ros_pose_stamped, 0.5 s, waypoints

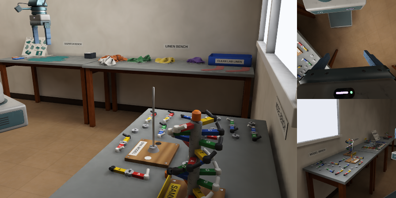R 363 91 1168, 0 0 -100, 0 100 0, 110. Base. Camera -204 -1139 1253, 69 66 -28, 69 -72 -1
pose: {position: {x: 0.3634, y: 0.0910, z: 1.1682}, orientation: {x: 0.000, y: -1.000, z: 0.000, w: 0.000}}
gripper: {position: 0.1100}
base: {forward: 0.0000, left: 0.0000, turn_left: 0.000}

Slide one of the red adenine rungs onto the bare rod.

pose: {position: {x: 0.3634, y: 0.0895, z: 1.1688}, orientation: {x: 0.000, y: -1.000, z: 0.000, w: 0.000}}
base: {forward: 0.0260, left: -0.0007, turn_left: -0.063}
